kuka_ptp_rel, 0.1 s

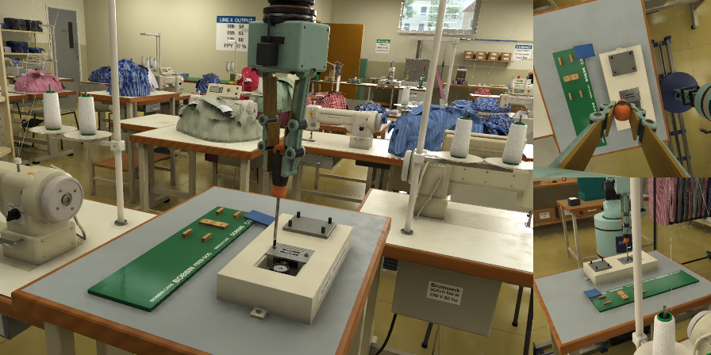R joints 20 23 115 0 43 90, 634 -222 228, 0 0 -100, -94 35 0, 32. Torso joints 153. Base. Camera 377 505 417, 35 -90 -28, -93 -38 5

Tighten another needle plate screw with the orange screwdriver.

PTP_REL {A1 0.04, A2 -0.06, A3 0.10, A4 0.03, A5 -0.07, A6 8.81}
GRIP(0.0)
